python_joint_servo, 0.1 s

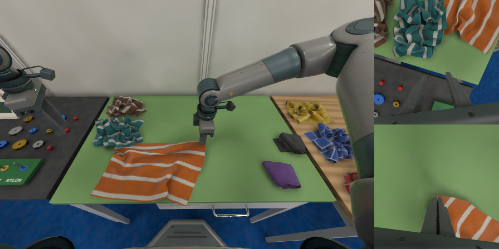R joints 105 23 -115 119 -87 67 3, 487 -66 859, 0 0 -100, -100 0 0, 3. L joints 106 78 -94 118 97 -98 -23, 467 467 982, 1 1 -100, -89 -45 -1, 45. Torso joints 644. Base. Head 0 48. Camera 134 2 1367, 67 0 -75, 0 -100 0
right.servo_j([1.827, 0.401, -2.004, 2.085, -1.526, 1.168, 0.051])
right.gripper.move(0.003)
left.servo_j([1.847, 1.363, -1.646, 2.055, 1.696, -1.718, -0.409])
left.gripper.move(0.045)
torso.move(0.644)
base.move(0.000, 0.000, 0.000)
head.move(0.001, 0.838)

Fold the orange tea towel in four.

right.servo_j([1.827, 0.455, -2.018, 2.103, -1.539, 1.170, 0.012])
right.gripper.move(0.002)
left.servo_j([1.816, 1.310, -1.653, 2.103, 1.690, -1.669, -0.410])
